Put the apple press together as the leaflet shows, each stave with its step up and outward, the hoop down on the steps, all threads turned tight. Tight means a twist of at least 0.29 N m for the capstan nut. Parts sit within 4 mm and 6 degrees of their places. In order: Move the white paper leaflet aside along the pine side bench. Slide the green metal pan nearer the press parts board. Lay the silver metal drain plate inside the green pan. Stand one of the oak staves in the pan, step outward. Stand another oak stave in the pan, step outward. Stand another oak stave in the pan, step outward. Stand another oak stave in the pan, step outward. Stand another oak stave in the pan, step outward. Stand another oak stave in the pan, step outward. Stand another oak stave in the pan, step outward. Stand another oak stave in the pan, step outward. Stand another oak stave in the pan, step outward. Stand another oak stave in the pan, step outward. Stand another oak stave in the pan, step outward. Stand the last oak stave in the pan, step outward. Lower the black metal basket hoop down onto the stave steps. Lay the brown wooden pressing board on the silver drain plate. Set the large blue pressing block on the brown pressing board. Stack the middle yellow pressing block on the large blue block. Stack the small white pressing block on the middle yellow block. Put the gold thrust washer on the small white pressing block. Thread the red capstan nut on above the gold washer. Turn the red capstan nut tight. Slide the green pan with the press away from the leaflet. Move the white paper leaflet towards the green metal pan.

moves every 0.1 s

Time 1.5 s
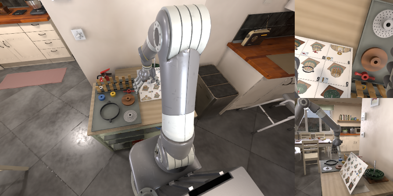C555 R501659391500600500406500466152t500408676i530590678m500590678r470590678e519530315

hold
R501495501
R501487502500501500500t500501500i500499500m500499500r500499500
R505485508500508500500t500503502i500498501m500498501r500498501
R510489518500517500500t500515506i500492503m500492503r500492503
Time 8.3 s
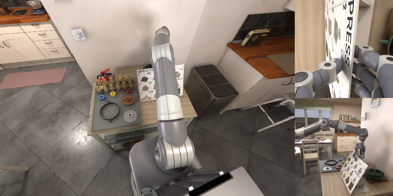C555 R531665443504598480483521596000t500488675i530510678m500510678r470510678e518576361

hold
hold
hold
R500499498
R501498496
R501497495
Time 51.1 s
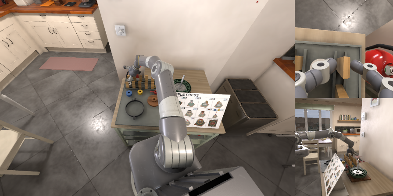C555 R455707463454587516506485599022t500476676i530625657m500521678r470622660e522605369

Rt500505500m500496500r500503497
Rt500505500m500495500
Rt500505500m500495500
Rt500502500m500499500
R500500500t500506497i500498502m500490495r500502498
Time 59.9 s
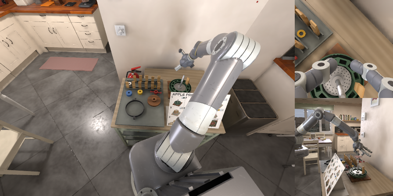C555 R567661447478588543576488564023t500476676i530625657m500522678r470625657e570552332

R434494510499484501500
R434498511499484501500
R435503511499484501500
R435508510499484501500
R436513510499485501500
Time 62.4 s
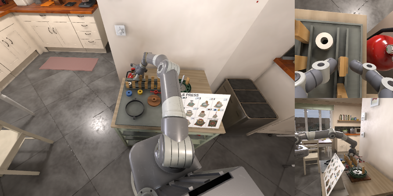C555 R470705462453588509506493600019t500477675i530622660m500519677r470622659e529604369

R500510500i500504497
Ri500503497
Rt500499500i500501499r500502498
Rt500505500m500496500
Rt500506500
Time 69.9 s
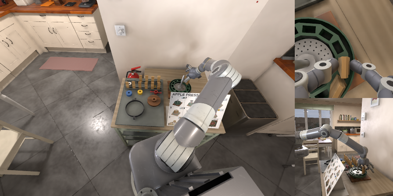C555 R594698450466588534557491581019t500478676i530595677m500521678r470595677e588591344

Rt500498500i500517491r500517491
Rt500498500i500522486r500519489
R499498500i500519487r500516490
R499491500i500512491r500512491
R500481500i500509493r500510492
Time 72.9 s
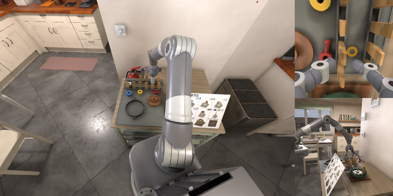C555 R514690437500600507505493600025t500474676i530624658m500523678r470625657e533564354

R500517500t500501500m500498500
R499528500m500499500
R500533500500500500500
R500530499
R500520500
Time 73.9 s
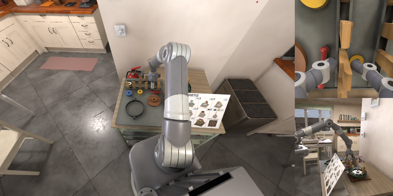C555 R514707437500600507505493600021t500477676i530624658m500521678r470625657e532573360

Rt500505500m500495500
Rt500505500m500495500
Rt500505500m500495500
Rt500501500m500499500
Rt500507497i500499501m500489495r500497503
Rt500513494i500495504m500478490r500493506
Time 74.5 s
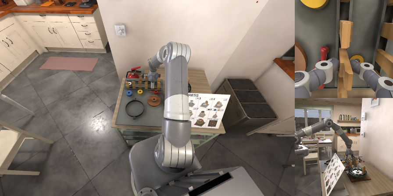C555 R514707437500600507506493600012t500481676i530624658m500517678r470625657e532573360

Rt500518491i500491507m500471485
Ri500491507m500472486r500492506
Rt500518492i500492506m500472486r500492506
Ri500492505r500492506
Ri500492505r500492505
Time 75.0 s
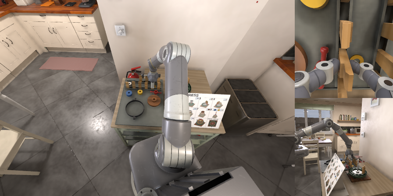C555 R514707437500600507506493600009t500483675i530612667m500515678r470613666e532573360

R500499500i500492505r500492505
R500494500i500492505r500492505
R500487500i500492505r500492505
R500479500i500493504r500492504e505489494
R500471499
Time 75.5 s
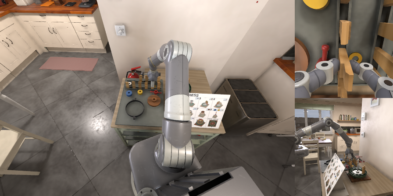C555 R514702437500600507506493600009t500483675i530600674m500515678r470601674e533570358

R504457498500499500500
R509448494499495500500i500498501r500496502
R527454484499486500500
R544468474500478500500
R555478468499473500500
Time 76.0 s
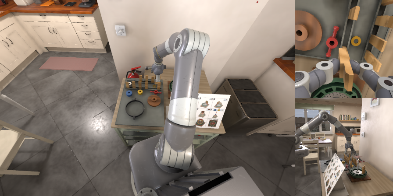C555 R525679430499600508486492599009t500483675i530598676m500515678r470595676e542554345

R557482467499471500500
R559484472499470501500
R561484479499469500500
R563484490499468500500e539502481
R562484499499468500500e538510488
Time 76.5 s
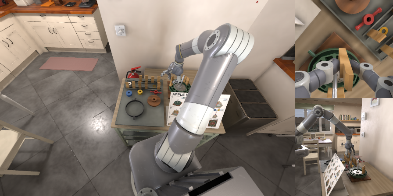C555 R557669418495600506434493574009t500483675i530597676m500515678r470595677e563547331

R562484511499470500500
R561484520499470500500
R558489526500470500500
R556495529500472500500
R549514526500476499500
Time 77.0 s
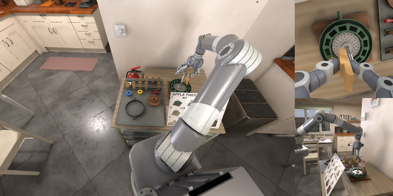C555 R590662428492600502404492527009t500483675i530597676m500515678r470595677e578562335

R538537522500480499500
R523552514500487499500
R511556506501495499500
R502545502
R499529500e506514502
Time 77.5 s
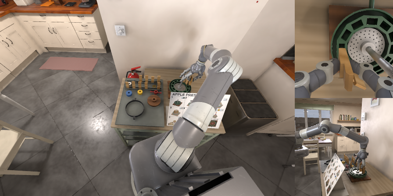C555 R602686434492600500401492507009t500483675i530597676m500515678r470595677e584583345

R498515500
hold
hold
hold
R500500500500499500500
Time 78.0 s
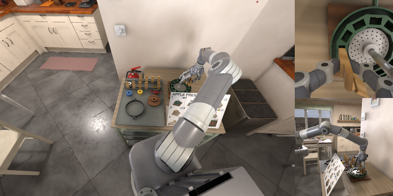C555 R601690434493600500401493507009t500483675i530597676m500515678r470595677e585584345

R500501500
R500503500500500501500
R500504499500500502500
R500505499
R500505500
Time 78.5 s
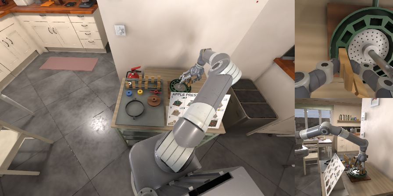C555 R601692434491600500401491506009t500483675i530597676m500515678r470595677e585586345

R500505500
R500505500
R500505499
R500505500
R500506500
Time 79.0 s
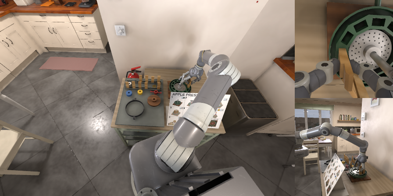C555 R601694434491600500401491507009t500483675i530597676m500515678r470595677e586588345

R500506500
R500505500
R500505500
R500505500
R500504500
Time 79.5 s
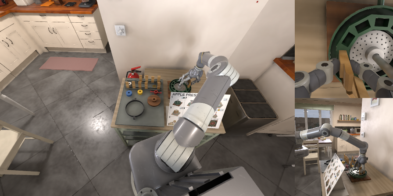C555 R602698434491600500401491507009t500483675i530597676m500515678r470595677e586590346

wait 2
Rt500515494i500499500m500475489
Rt500506498m500489496
Rt500499500i500501500m500501500
Rt500498500i500501500m500502500
Rt500497500m500503500
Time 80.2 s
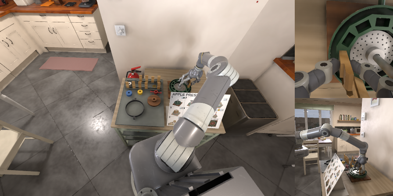C555 R602698434491600500401491507015t500480675i530598676m500518678r470595677e586590346

Rt500497500m500503500
Rt500497500
Ri500506497m500502500r500507497
Rt500498500i500514491m500502500r500517491
Ri500515491r500521487
R499499500i500515490r500519487
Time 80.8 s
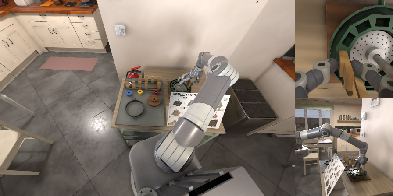C555 R602698434491600500401491506021t500477676i530608669m500521678r470608670e586590346

R499493500t500499500i500515489r500513491
R500483500i500511491r500510492
R500466500i500508493
R499451499
R493440500501502500500r500504497
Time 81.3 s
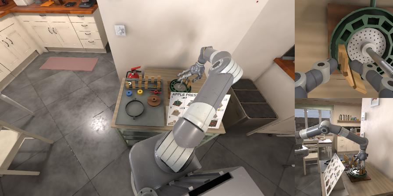C555 R601684434491600501401491506022t500476676i530624658m500522678r470622660e584582343

R483438500502505501500
R466449500503510501500r500503498e489462484
R450465501504515501500
R439485502505518501500
R434502502506520500500t500499500m500501500
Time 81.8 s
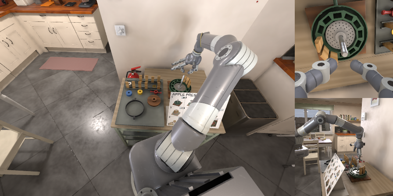C555 R580661435491599510404489527022t500476676i530625657m500522678r470625657e576560335

R433512502506521500500
R433515502506520500500
R434515501506520499500
R436514501506520499500
R439513502506519498500
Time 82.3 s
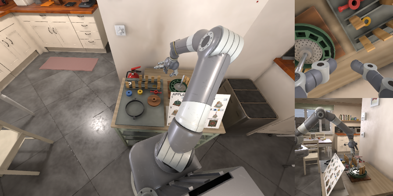C555 R544669436500597523422485560024t500475676i530625657m500523678r470624658e556550337

R442513502506518498500e453494511
R444513502505517498500
R446512502505517497500e451502511
R446512502505517497500e451506511
R443512502504517496500e454512512
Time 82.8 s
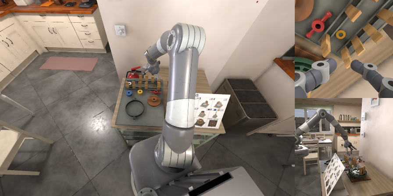C555 R514676437513594530445482582024t500475676i530625657m500523678r470624658e530550343

R441513502504518496500e451518514
R438515503505520495500e444524513
R434515503505520495500t500499500m500501500e439532512
R434515503504520495500
R438514503503519495500
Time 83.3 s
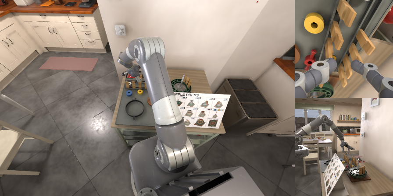C555 R480683439532590528477479595025t500475676i530625657m500523678r470624658e500565350

R445513503503517495500
R454511502502514495500
R460510502502512496500
R467508502502510497500
R475506502501507498500
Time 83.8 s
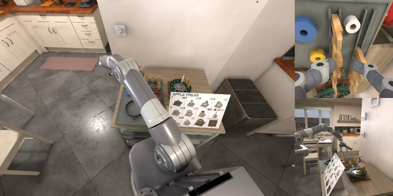C555 R455689440546586520501476597026t500474676i530625657m500523678r470624658e477592352

R484503501501505499500
hold
R499500501
hold
hold
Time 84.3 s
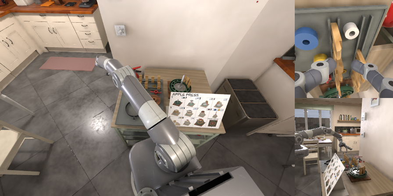C555 R451690440548586519505476597026t500474676i530625657m500523678r470624658e473599352

R500508500
R500517500m500499500
R500528500t500503499i500498502m500494498r500499500
R500534500t500500501i500501500m500499500r500501499
R501530500500500500500t500501500r500502498
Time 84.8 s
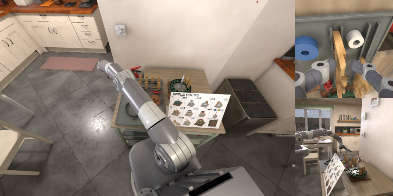C555 R451701440548586519506476597021t500475675i530624657m500520677r470621660e472607352

R501521500
R500510500500500500500
hold
hold
Rt500504500m500496500r500502498
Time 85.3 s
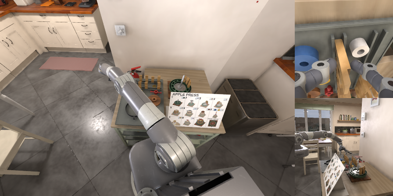C555 R451707440548586518506476597023t500475676i530624657m500522678r470622659e472613353

Rt500505500m500495500
Rm500495500
R500500500t500505500m500495500
Rt500505500m500495500
Rt500503499m500494498
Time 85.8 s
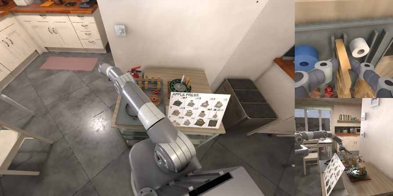C555 R451707440548586518506476597013t500480676i530624657m500517679r470621660e472613353

Rt500509496i500497503m500484493r500499500
Rt500515493i500493506m500474487r500496503
Rt500518492i500490508m500472486r500493506
Rt500518492r500494504
Ri500492506r500495503
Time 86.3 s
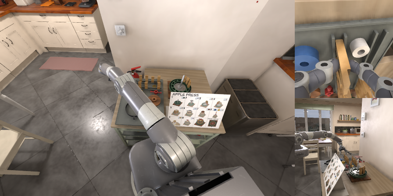C555 R451707440548586518506476597010t500482675i530616665m500515677r470613667e472613353

Ri500492505r500496503
Ri500492505r500492505
R500499500i500492505
R500494500i500492505r500497502
R500487501i500492504r500497501
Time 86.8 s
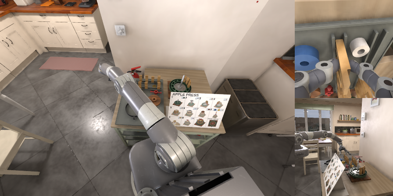C555 R451706440548586518506476597010t500482675i530604672m500515677r470604672e472612353

R500477501
R501469500
R502455499i500496502r500496502
R507444500i500496502r500494503e509459498
R525448503499500500500
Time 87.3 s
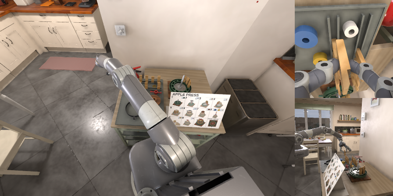C555 R452686441548586519505476597010t500482675i530597676m500515677r470600674e474595351

R546463505498500500500
R561483506498500500500
R566498507498500500500r500498501
R568505507497500500500
R567506508498499500500
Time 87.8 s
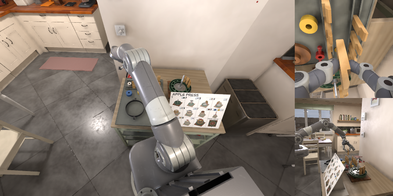C555 R484677444548586516505479598010t500482675i530595676m500515677r470596676e492575353

R568505507498499500500e537485506
R568505507
R568505507498500500500
R567505507498499500500
R567505507498499500500
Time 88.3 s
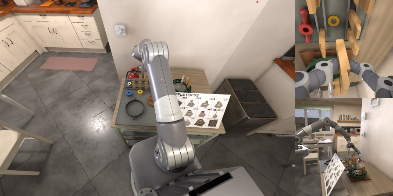C555 R521680448547587514503483598010t500482675i530595676m500515677r470595677e511569356

R568505508498499500500
R569505508e537503506
R568505507499500501500
R568505507498500501500
R566505508498499500500
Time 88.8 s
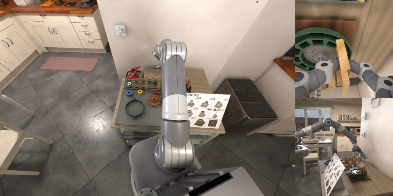C555 R559683452546588511502487599010t500482675i530595676m500515677r470595677e530572359

R563506507
R556508505499499500500
R535512503
R514516502
R501511501
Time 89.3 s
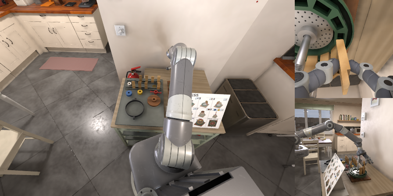C555 R582689454546588509501489599010t500482675i530595676m500515677r470595677e542580362

hold
hold
hold
hold
R499502500503502500500
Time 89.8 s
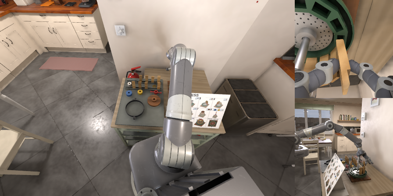C555 R583690454546588510501488599010t500482675i530595676m500515677r470595677e542580362

R500504499505503500500
R500504499505503500500
R500504499504503499500
R499505500
R499506500
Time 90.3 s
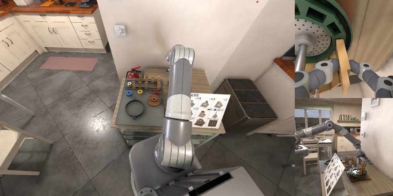C555 R582693454547587514506481598010t500482675i530595676m500515677r470595677e540579362

R501505500
R501505499
R500506499
R500506500
R500506500
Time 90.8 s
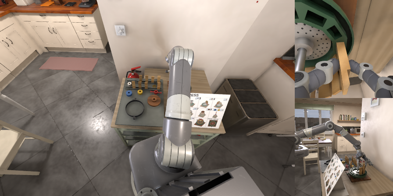C555 R583696454548587514506481598010t500482675i530595676m500515677r470595677e540581362

R500505500
R500505500
R500504500
hold
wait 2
Rt500509497m500486495
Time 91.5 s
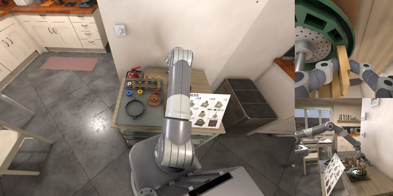C555 R583698454547587514506481598010t500481675i530595676m500515678r470595677e540583363

Rt500501500m500499500
Rt500498500m500501500
Rt500497500m500502500
Rt500496499m500503499
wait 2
Rt500499500i500514492m500503500r500514492
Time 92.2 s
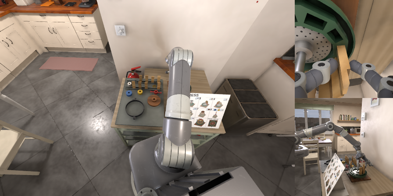C555 R583698454547587514506481598019t500477675i530595676m500519677r470595677e540583363

R500496500t500499501i500519489r500517491e505497498
R500489500i500524485m500502501r500517490e505493497
R498477500i500518488r500516489e500486494
R492463500i500511491
R478459501i500505495r500510491
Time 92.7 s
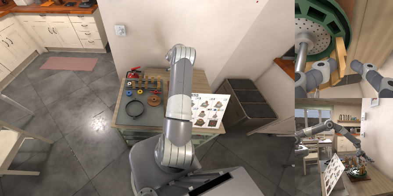C555 R581689454547587514506481598023t500476676i530622660m500522678r470618663e540577360

R460466503499500500500i500503497r500506495
R446479504t500499500m500501500r500504496
R439489505i500505496
R439497505499500500500i500505496
R439504505498500500500i500504496r500504496
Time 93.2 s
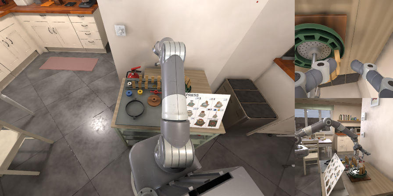C555 R553678456547587514505482598024t500475676i530623659m500523678r470620661e526572359

R440512505i500502498r500505496
R441519505i500502498e472524508
R444521504499500500500i500504497e474528508
R450521503r500501499
R460517503i500502498
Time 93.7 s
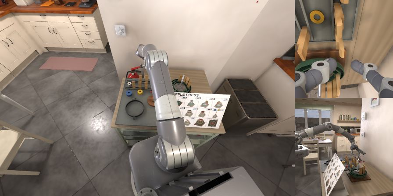C555 R522687459547587511506484599024t500475676i530624657m500523678r470625657e510586363

R474512502
R487506501
hold
hold
hold
